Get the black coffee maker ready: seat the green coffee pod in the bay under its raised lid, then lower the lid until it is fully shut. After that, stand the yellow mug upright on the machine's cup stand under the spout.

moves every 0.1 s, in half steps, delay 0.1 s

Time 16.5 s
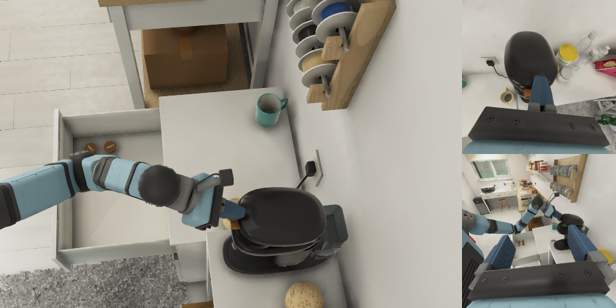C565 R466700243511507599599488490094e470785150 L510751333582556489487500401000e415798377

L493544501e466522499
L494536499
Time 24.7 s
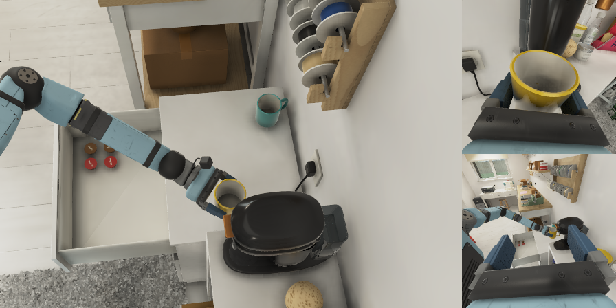C565 R466700243511507599599488490094e470785150 L510810361582514445445500417076e388756414

L463478450500532500500
L470484460500526500500e515464506
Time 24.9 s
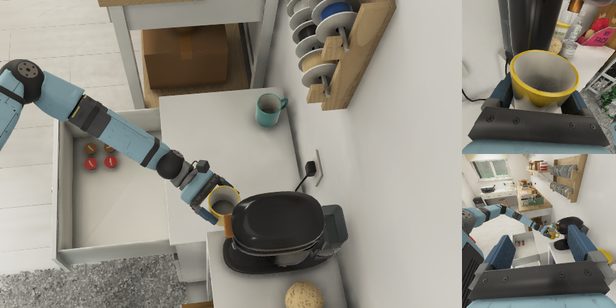C565 R466700243511507599599488490094e470785150 L506808355575514436435500424076e389753415

L480490475500518500500e514470504
L490494487
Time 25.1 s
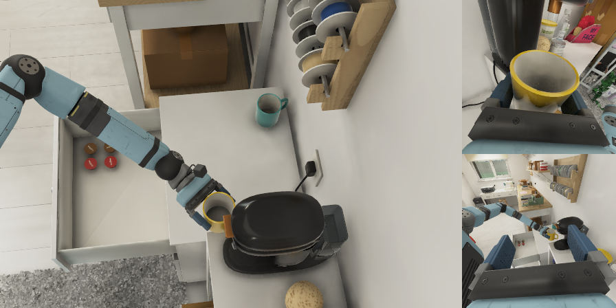C565 R466700243511507599599488490094e470785150 L503806351570514430429501429076e390749416

L495498497500504500500
hold
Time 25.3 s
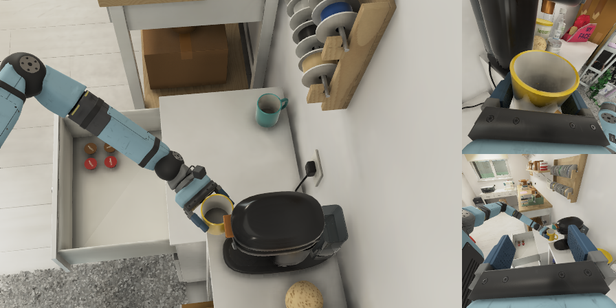C565 R466700243511507599599488490094e470785150 L503806351569515430429500430076e391749416

L500498500
hold
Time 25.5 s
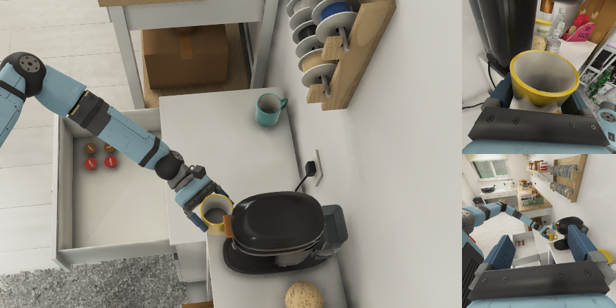C565 R466700243511507599599488490094e470785150 L503806351569515429429500430076e391749416

L503500495
L511504488
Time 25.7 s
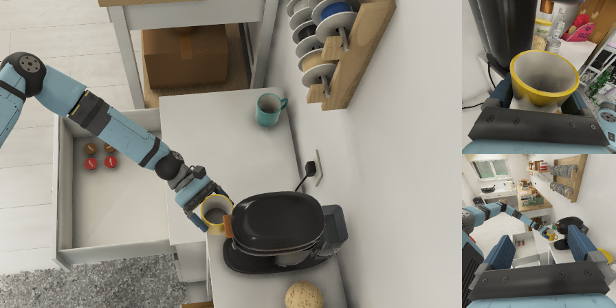C565 R466700243511507599599488490094e470785150 L503806350569515429429501430076e391749416

L524508476e535506490
L539514462e549510484
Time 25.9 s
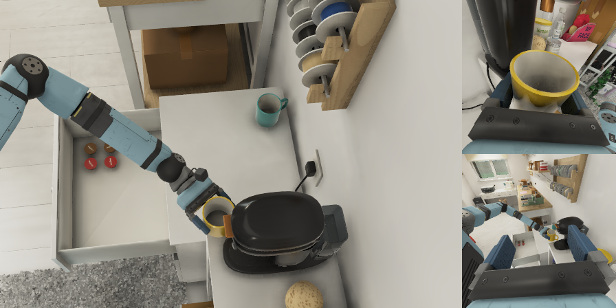C565 R466700243511507599599488490094e470785150 L506808348569514429428500430076e395750415

L544514455e555516479
L539514456e548516480
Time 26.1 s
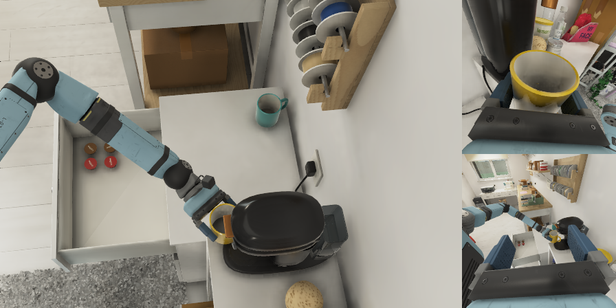C565 R467700243511507599599488490094e470785150 L512810342569514429428501430076e401752412

L539508462e541516480
L534504463e538518480
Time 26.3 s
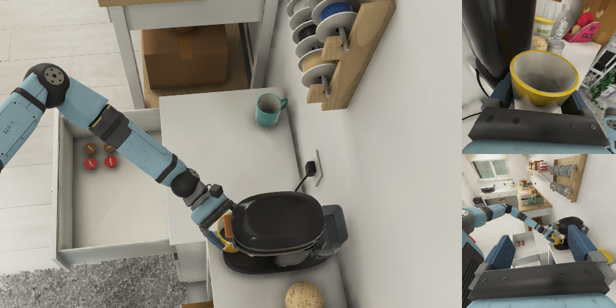C565 R466700243511507599599488490094e470785150 L516811338569514429428501430076e406753410

L529504469
L523506477
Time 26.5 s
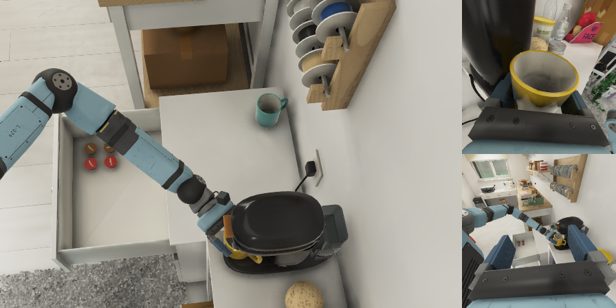C565 R467700243511507599599488490094e470785150 L519811334569515429429501430076e409755408

L513508487
L503510495
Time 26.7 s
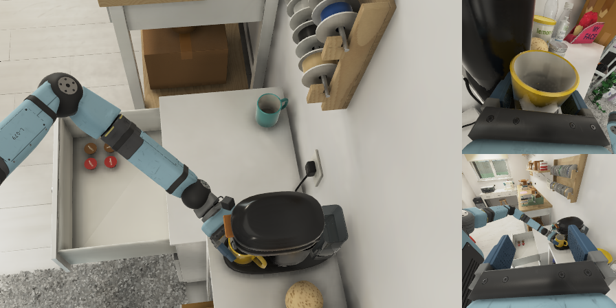C565 R467700243511507599599488490094e470785150 L520813333569515429429501430076e411756407

hold
hold
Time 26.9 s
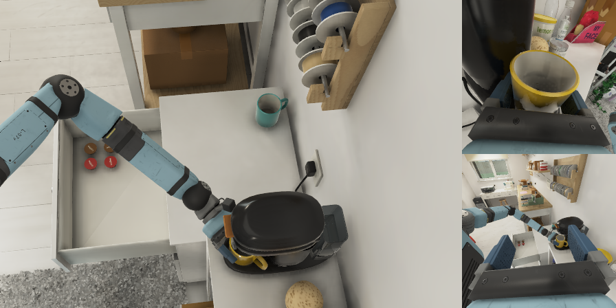C565 R466700243511507599599488490094e470785150 L520813333569514429429500430076e411757407

L500500500500500500510
L500502500
hold
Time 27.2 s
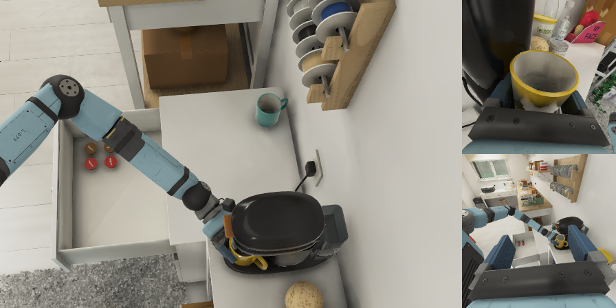C565 R466700243511507599599488490094e470785150 L520813333569514429429500430077e411757407

hold
hold
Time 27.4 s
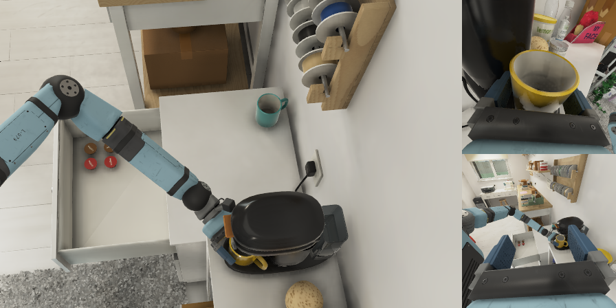C565 R466700243511507599599488490094e470785150 L520813333569514429429500430086e411757407

L494500505
L486498514
L471496531
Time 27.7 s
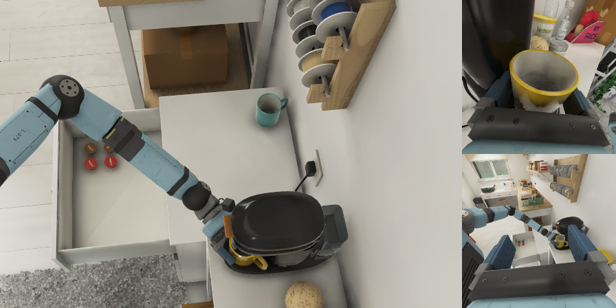C565 R466700243511507599599488490094e470785150 L519813334569514429429500430086e410756407

L455494546500500500504
L443490560
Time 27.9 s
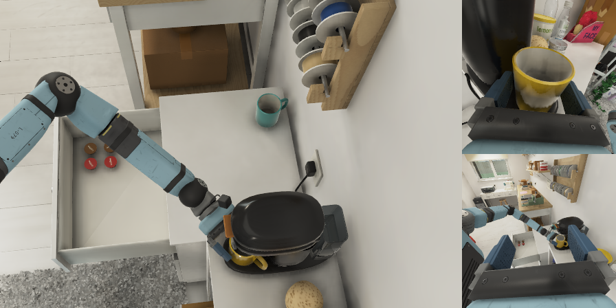C565 R466700243511507599599488490094e470785150 L516813338569514430429500430086e405754410

L435480567500500500506
L435474567
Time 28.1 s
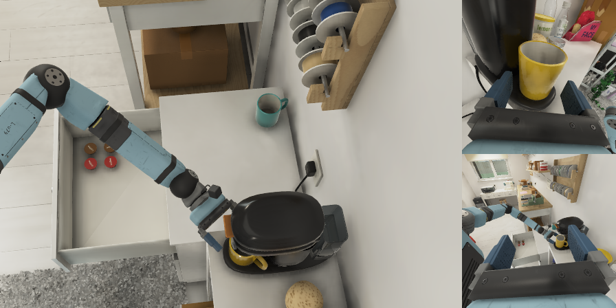C565 R466700243511507599599488490094e470785150 L507810347570515430429501430092e398750414

L442474562
L455480546
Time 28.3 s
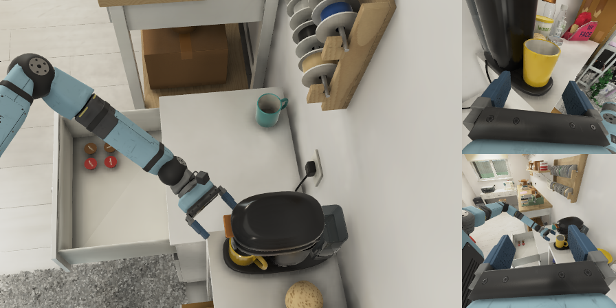C565 R466700243511507599599488490094e470785150 L501808352570515430429501430092e390745417

L471488531
L487494516
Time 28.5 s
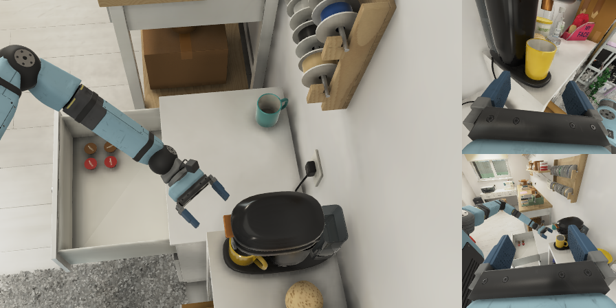C565 R466700243511507599599488490094e470785150 L497806357570515430429501430092e386743418

L497498505
hold
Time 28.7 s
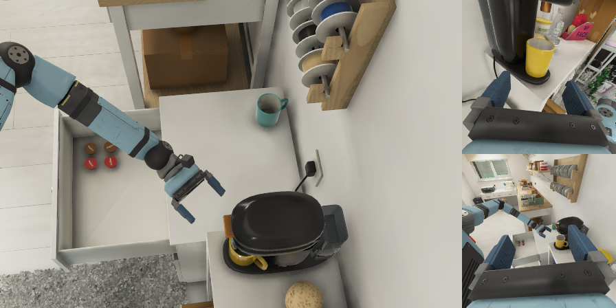C565 R466700243511507599599488490094e470785150 L496806358570515430429500430092e386742418

hold
hold
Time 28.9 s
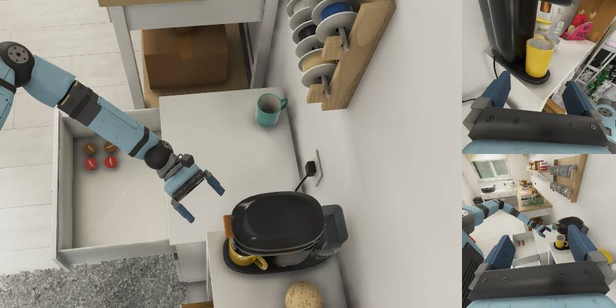C565 R466700243511507599599488490094e470785150 L496806358570515430429500430092e386742418

hold
hold
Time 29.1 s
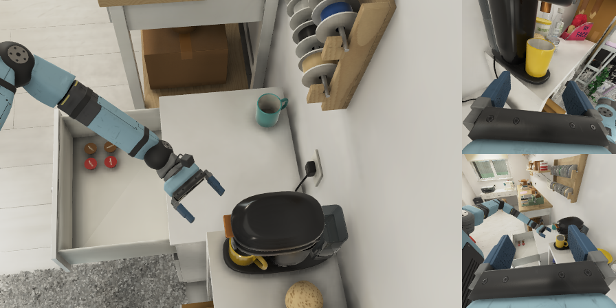C565 R466700243511507599599488490094e470785150 L496806358570515430429500430092e386742418

hold
hold
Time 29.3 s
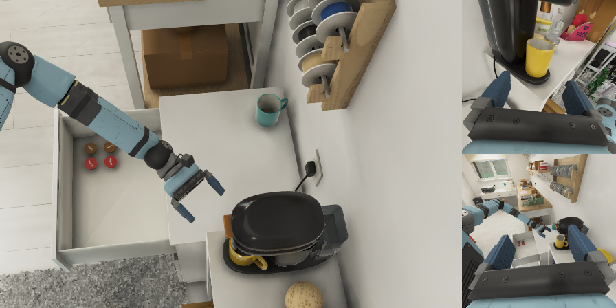C565 R466700243511507599599488490094e470785150 L496806358570515430429500430092e386742418

hold
hold
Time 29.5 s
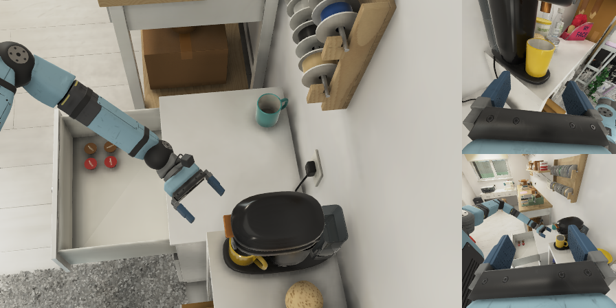C565 R466700243511507599599488490094e470785150 L496806358570515430429500430092e386742418

done
